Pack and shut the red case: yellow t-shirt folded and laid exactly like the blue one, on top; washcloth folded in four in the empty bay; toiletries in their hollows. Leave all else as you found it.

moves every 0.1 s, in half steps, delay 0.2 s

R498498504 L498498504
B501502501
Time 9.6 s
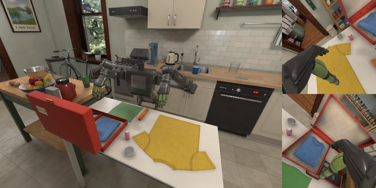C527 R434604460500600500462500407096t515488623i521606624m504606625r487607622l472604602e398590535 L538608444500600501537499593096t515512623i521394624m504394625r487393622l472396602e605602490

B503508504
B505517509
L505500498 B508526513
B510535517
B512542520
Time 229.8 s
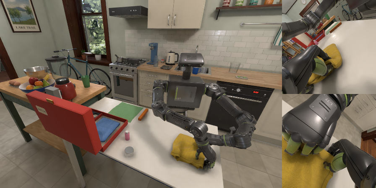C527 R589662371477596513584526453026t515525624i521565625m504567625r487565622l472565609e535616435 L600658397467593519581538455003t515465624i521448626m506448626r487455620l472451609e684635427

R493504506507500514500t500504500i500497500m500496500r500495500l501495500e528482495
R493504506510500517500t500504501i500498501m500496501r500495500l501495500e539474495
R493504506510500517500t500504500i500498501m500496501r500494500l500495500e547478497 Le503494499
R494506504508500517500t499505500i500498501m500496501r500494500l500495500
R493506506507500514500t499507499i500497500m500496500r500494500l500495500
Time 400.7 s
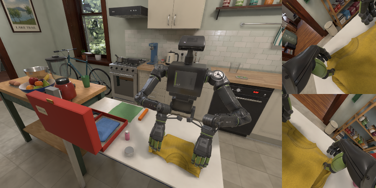C527 R531653388500600502459502409036t515521624i521573625m504573625r487573622l472575609e505621476 L579651366501600502555498583037t515479624i521427625m504427625r488427622l472425609e661619416

R476488500502528501500 L494490478505496498500
R476488500503528499500 L494488478503496499500
R476490500504528500500 L494488478503496499500
R477488499504528500500 L494488478503496497500
R478488499503528499500 L496490479503496497500
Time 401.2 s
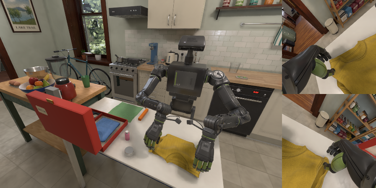C527 R524650387501600505437505423036t515521624i521573625m504573625r487573622l472575609e507618473 L577649360503600507552493585037t515479624i521427625m504427625r488427622l472425609e656615413

R478490499502528501500 L495490481503496499500
R485492500502518501500 L499492488
R495494502 L499494497
hold
hold
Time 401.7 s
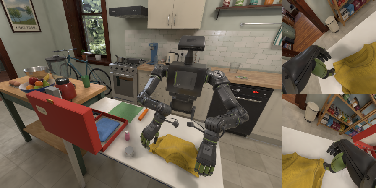C527 R519648386503600507422506438036t515521624i521573625m504573625r487573622l472575609e510615469 L577647354504599510549490586037t515479624i521427625m504427625r488427622l472425609e651612411

R498506505500488500500 L498506499500498500500
R495516507499474497500 L498514495498496499500
R494520508499468497500 L498518495498494499500
R493518510499468497500 L498516495496494500500
R493516510499470497500 L499516493496494500500
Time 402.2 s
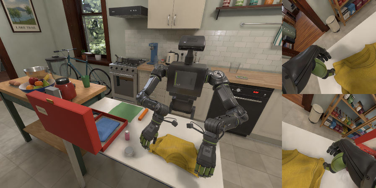C527 R519651387503600507430507429036t515521624i521573625m504573625r487573622l472575609e508617471 L576649353504600509548490587037t515479624i521427625m504427625r488427622l472425609e650612411

R494516508499470497500e475502522 L499516493497494501500
R494518508499468497500 L499516493498494499500
R495516507499470497500 L498516495498496499500
R498516505499482497500 L499516497
R498516504 L500518500
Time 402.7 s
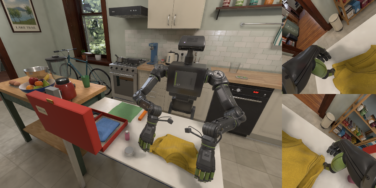C527 R517656389503600508454508412036t515521624i521573625m504573625r487573622l472575609e501619478 L576654351503600507543492590037t515479624i521427625m504427625r488427622l472425609e648614412

R501518503 L501516503
R502518501 L501516503
R502518501 L501516503
R499516502 L499516502
L501510503500498500500
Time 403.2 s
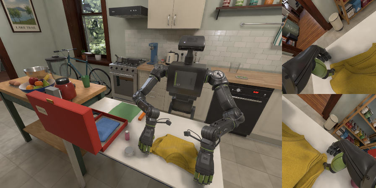C527 R517661389504600508458508409036t515521624i521573625m504573625r487573622l472575609e501621480 L576659350503600507542493590037t515479624i521427625m504427625r488427622l472425609e647616413

R501502503 L501504503
Li501500501
hold
Rt500504500i500496500m500496500r500494500l500494500 Lt500495500i500503501m500504500r500505500l501506500
R500502504504500500500 L502504505503500499500i500504500
R502500505507500499500t500504500m500496500r500494500l500494500 L501502507505500498500t500495500i500505500m500505500r500505500l500506500
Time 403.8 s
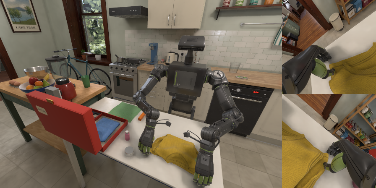C527 R517663389503600507458508409036t515522624i521572625m504573625r487573622l472575609e501621481 L575660350503600506542493591035t515479624i521429625m504428625r488428622l472425609e647617414

R503500508508500497500t500503500i500496500m500496500r500494500l500495500 L503502508506500496500t500496500i500506500m500504500r500505500l500505500
R503500508506500496500t500503500m500496500r500494500l500495500 L505502509507500494500t500496500i500505500m500505500r500505500l500505500
R503500508506500496500t500503500i500496500m500496500r500494500l501495500 L505502509507502494500t500496500i500506500m500505500r500505500l500505500
R503502508507500499500t500503500i500496500m500496500r500494500l501495500 L502504510508502497500t500496500i500506500m500505500r500505500l500504500
R503502508507500499500t500503500m500496500r500494500l500495500 L504504511508500497500t500496500i500505500m500505500r500505500l500504500
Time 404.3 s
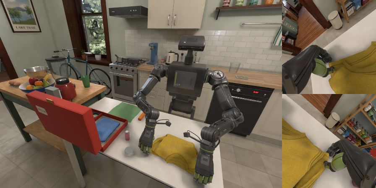C527 R517662390506599512459513410024t515527624i521567625m504566625r487562622l472565609e501621480 L576660351505599510541489590021t515471624i521435626m504436625r488436622l472435609e646616413

R503502508506500496500t500504500i500497500m500496500r500494499l500496500 L505504509506500496500t500496500i500505500m500505500r500505500l500504500
R503502508506500496500t500499500i500497500m500496500r500494499l500496500 L505504509506500496500t500496500i500505500m500505500r500505500l500504500
R502502510507500499500i500497500m500496500r500494500l500496500 L505504509506500496500t500496500i500505500m500505500r500505500l500504500
R502502510507500499500i500497500m500496500r500495500l500496500 L505502509506500496500t500495500i500505500m500505500r500505500l500505500
R503502508506500496500m500496500r500495500l500495500 L505504509506500496500t500495500i500505500m500505500r500505500l500505500
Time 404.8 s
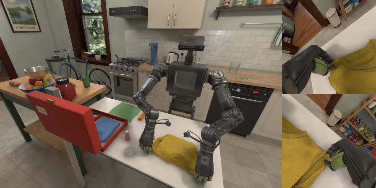C527 R518662392508598517459518411015t515530624i521561625m504559625r487553621l472558609e502620479 L577660353507599515541484590007t515466624i521444625m504444625r488444622l472441609e645615413

R503502508506500496500i500498501m500496500l500495500 L503502508506500496500t500495500i500505500m500505500r500505500l500505500
R501502507505500498500i500500501m500496500l500495500 L503504508506500496500t500494500i500505499m500505500r500505500l500505500
R502502505504500500500i500503500m500496500l500496500 L503504508505500498500t500492499m500505499l501504500
Ri500504500m500496500 Lt500488497i499506498m500503499
Rm500496500 Lt503471487i498516493m501507496
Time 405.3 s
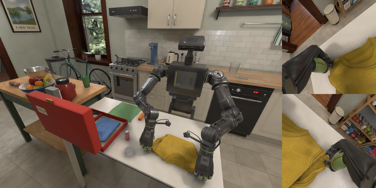C527 R518662393510597521459523412012t515528624i521557625m504553625r487547622l472551609e502619478 L577661354509598520541478589000t515463626i521450626m504450626r487452622l472449609e644614412

Ri500504501m500495500 Lt506457475i497524487m501512493l500501500
Rt500510498i500499500m500499499r500504500l501504500 Lt507452470i497528485m501513492
Rt502527491i500490497m501495497 L501502503t508456472
Rt505540481i499482492m501492494r500502500l500503500 Li496525486
Rt505536479i499482491m501490494l499500500 Lt508458473
